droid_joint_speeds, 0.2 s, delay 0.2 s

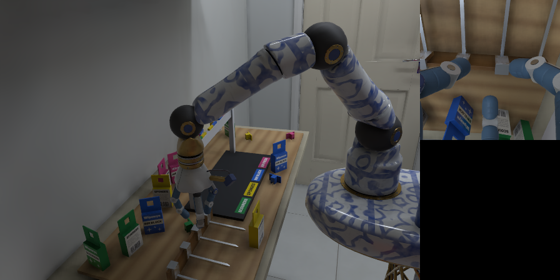R joints -54 36 -22 87 13 60 -34, 461 320 153, 1 -2 -100, 44 90 -2, 44, tips 0 -30 147, 25 15 146, -26 15 146. Torso joints 582. Base. Camera 147 926 673, 36 -83 -42, -93 -37 -7

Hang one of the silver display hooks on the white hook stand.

[0.03, 0.41, 0.09, -0.55, 0.09, 0.11, 0.19, 0.69, 0.000, 0.000, 0.000, 0.000, 0.000, 0.000, 0.000, 0.000, 0.000, 0.000, 0.000, 0.000, 0.00]
